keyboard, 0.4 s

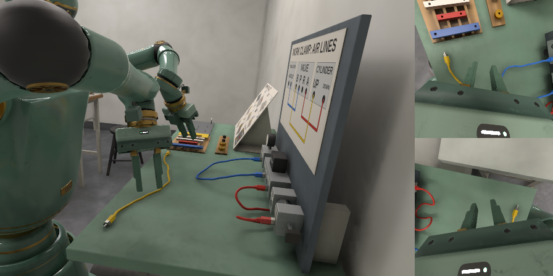R -103 259 475, 21 88 -43, -94 7 -32, 30. L -46 261 855, 34 88 33, 81 -9 -57, 30. Base. Camera 368, 2 30 95, 100 -7 0

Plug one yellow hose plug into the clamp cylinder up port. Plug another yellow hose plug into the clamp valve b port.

R> a77 f20 w9 k1 e20 j2 L> a70 f20 w50 i4 q20 j3
